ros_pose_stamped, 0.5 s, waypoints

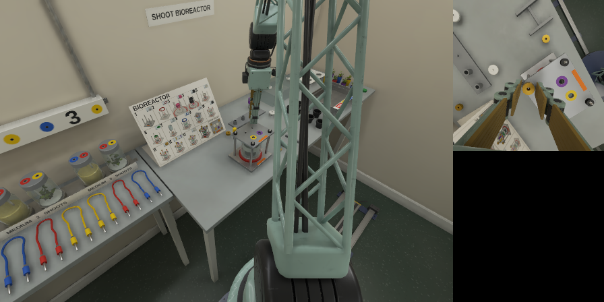R 555 -474 186, 0 0 -100, -77 64 0, 34. Base. Camera 41 155 738, 54 -48 -69, -67 -74 0
pose: {position: {x: 0.5554, y: -0.4742, z: 0.1865}, orientation: {x: -0.425, y: 0.905, z: 0.001, w: 0.001}}
gripper: {position: 0.0335}
base: {forward: 0.0000, left: 0.0000, turn_left: 0.000}

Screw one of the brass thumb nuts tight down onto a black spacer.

pose: {position: {x: 0.5554, y: -0.4744, z: 0.1863}, orientation: {x: -0.744, y: 0.668, z: 0.001, w: 0.000}}
base: {forward: 0.0000, left: 0.0001, turn_left: 0.000}
